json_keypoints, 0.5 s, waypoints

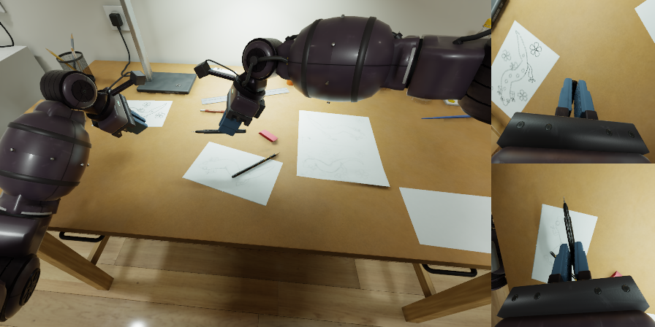R 728 87 99, -10 45 -89, 99 11 -5, 9. L 752 328 66, 47 -27 -84, -81 -52 -28, 8. Camera 306 7 446, 66 6 -75, 9 -100 0
{"right": {"points": [739.5, 33.6, 205.4, 713.2, 85.7, 99.5, 742.2, 89.1, 98.0]}, "left": {"points": [696.3, 361.0, 166.9, 740.8, 320.7, 62.0, 763.7, 335.6, 69.9]}}

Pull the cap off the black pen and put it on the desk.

{"right": {"points": [728.9, 19.2, 194.7, 709.6, 71.7, 88.1, 729.5, 74.5, 87.8]}, "left": {"points": [714.9, 365.1, 150.3, 745.2, 324.3, 41.1, 759.7, 338.0, 41.9]}}
